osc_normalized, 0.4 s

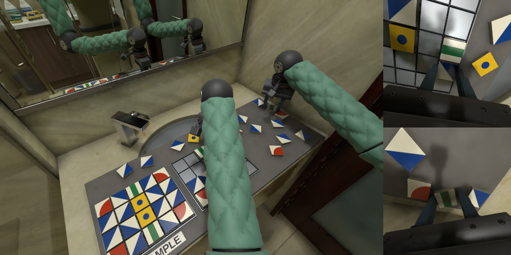R 643 -378 31, 7 -12 -99, 86 51 0, 47. L 614 -27 35, 0 0 -100, 100 1 0, 39. Camera 316 236 510, 61 -37 -70, -54 -84 -3

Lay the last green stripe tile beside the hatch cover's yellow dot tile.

[-0.002, 0.000, 0.000, 0.001, 0.002, -0.014, 0.36, -0.003, 0.001, -0.004, 0.000, 0.005, -0.002, 0.02]
